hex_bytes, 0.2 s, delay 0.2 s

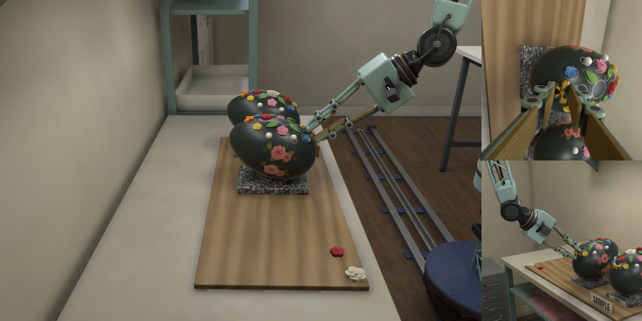R 203 412 1057, -76 64 10, -64 -76 5, 25. Base. Camera 1446, 0 43 90, 100 1 0

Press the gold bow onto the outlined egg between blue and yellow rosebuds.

8008007FA800800800DAF800800800
